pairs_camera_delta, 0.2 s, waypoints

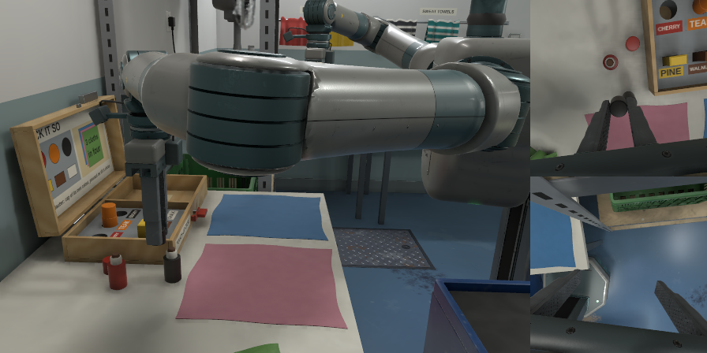R 143 -196 1285, -1 95 31, 28 -29 92, 128. L -181 94 754, -2 95 30, 3 -30 95, 28. Base. Camera 426, 1 -95 -31

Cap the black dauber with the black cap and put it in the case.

R: position x=+0 y=+0 z=+0 rotation rx=+0.0 ry=+0.0 rz=+0.1 | L: position x=+17 y=+6 z=+23 rotation rx=+0.2 ry=+0.1 rz=-0.3 grip=-8 | base forward=+0 left=+0 turn_left=+0.0
